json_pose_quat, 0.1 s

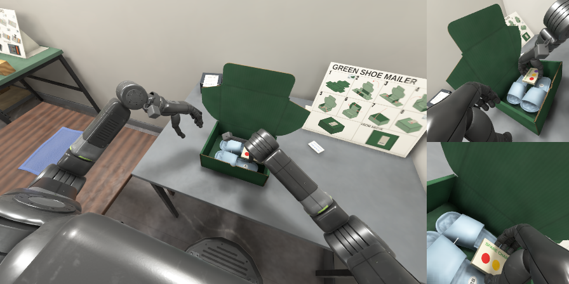R 483 19 63, 2 -1 -100, 100 -1 2, 50, tips 15 13 124, 21 77 125, 4 77 125, -12 77 122, -28 74 109. L 431 251 168, -3 -29 -96, -83 54 -14, 57, tips 15 -11 124, 21 -83 125, 4 -83 125, -13 -83 122, -28 -85 109. Base. Head 20 51. Camera 73 29 625, 57 22 -79, 35 -94 -1
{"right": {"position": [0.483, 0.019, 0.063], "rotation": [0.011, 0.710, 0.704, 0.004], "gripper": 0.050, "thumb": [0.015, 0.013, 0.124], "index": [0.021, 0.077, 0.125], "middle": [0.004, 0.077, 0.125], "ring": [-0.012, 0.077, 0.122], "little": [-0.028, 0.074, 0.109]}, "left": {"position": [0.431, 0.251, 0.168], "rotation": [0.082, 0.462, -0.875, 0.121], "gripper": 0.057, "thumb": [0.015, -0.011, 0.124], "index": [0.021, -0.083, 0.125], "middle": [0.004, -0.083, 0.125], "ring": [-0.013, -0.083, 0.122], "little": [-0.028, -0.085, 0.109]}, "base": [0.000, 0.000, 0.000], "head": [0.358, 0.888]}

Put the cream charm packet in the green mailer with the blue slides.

{"right": {"position": [0.483, 0.019, 0.042], "rotation": [0.011, 0.710, 0.704, 0.005], "gripper": 0.035, "thumb": [0.013, 0.028, 0.123], "index": [0.021, 0.069, 0.124], "middle": [0.004, 0.073, 0.125], "ring": [-0.013, 0.075, 0.122]}, "left": {"position": [0.431, 0.252, 0.168], "thumb": [0.015, -0.012, 0.124], "ring": [-0.013, -0.084, 0.121], "little": [-0.028, -0.086, 0.110]}, "head": [0.360, 0.886]}
